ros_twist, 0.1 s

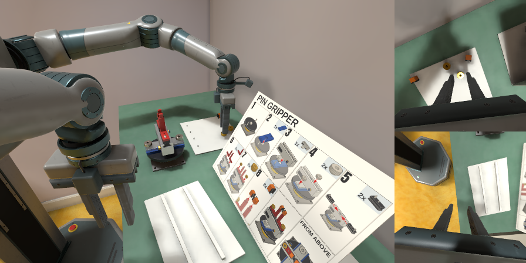R 486 -218 149, 0 0 -100, 99 10 0, 44. L 747 278 47, 0 0 -100, 9 -100 0, 38. Base. Camera 666 -472 519, -4 84 -55, 100 2 -3

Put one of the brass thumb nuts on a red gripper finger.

right_twist: {linear: {x: 0.000, y: 0.000, z: 0.000}, angular: {x: 0.00, y: 0.00, z: 0.00}}
right_gripper: {position: 0.044}
left_twist: {linear: {x: 0.000, y: 0.000, z: -0.070}, angular: {x: 0.00, y: 0.00, z: 0.00}}
left_gripper: {position: 0.038}
cmd_vel: {linear: {x: 0.000, y: 0.000}, angular: {z: 0.00}}
